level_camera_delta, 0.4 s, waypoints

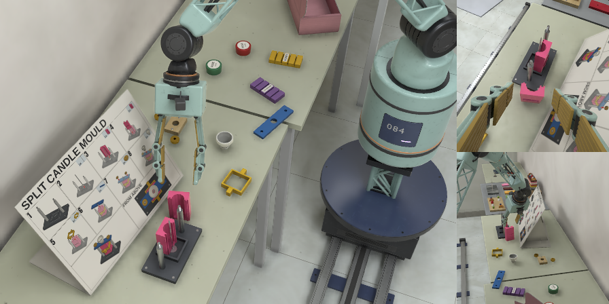R -128 1269 1017, -5 85 -53, -100 0 10, 77. Base. Camera 1419, 0 76 65, 100 0 0

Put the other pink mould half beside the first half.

R499547486500500500500 B500500500
